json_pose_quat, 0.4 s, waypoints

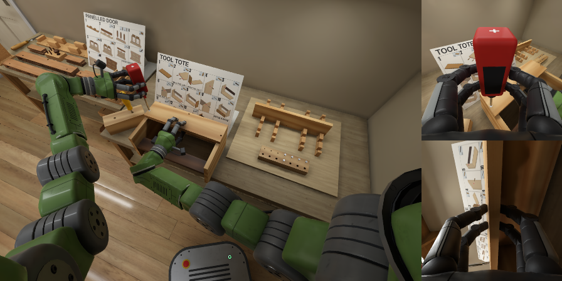R 619 52 929, 85 -50 -14, -12 6 -99, 10, tips 19 -12 146, 18 14 146, -18 14 145, -18 -13 146. L 711 181 1075, 33 -88 -33, -93 -36 1, 35, tips 19 25 146, 18 -25 145, -18 -24 144, -18 26 146. Base. Camera 104 -6 1561, 55 -8 -83, -13 -99 0
{"right": {"position": [0.619, 0.052, 0.929], "rotation": [0.323, -0.378, 0.652, -0.572], "gripper": 0.010, "thumb": [0.019, -0.012, 0.146], "index": [0.018, 0.014, 0.146], "middle": [-0.018, 0.014, 0.145], "ring": [-0.018, -0.013, 0.146]}, "left": {"position": [0.711, 0.181, 1.075], "rotation": [0.333, 0.674, -0.460, 0.473], "gripper": 0.035, "thumb": [0.019, 0.025, 0.146], "index": [0.018, -0.025, 0.145], "middle": [-0.018, -0.024, 0.144], "ring": [-0.018, 0.026, 0.146]}, "base": [0.000, 0.000, 0.000]}

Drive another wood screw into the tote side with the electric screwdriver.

{"right": {"position": [0.612, 0.056, 0.931], "rotation": [0.319, -0.373, 0.655, -0.574], "gripper": 0.016, "thumb": [0.019, -0.015, 0.146], "index": [0.018, 0.017, 0.146], "middle": [-0.018, 0.017, 0.146], "ring": [-0.018, -0.016, 0.146]}, "left": {"position": [0.711, 0.180, 1.072], "rotation": [0.330, 0.671, -0.470, 0.469], "gripper": 0.020, "thumb": [0.018, -0.013, 0.126], "index": [0.018, 0.025, 0.115], "middle": [-0.018, 0.023, 0.116], "ring": [-0.018, -0.026, 0.113]}, "base": [0.000, 0.001, 0.000]}
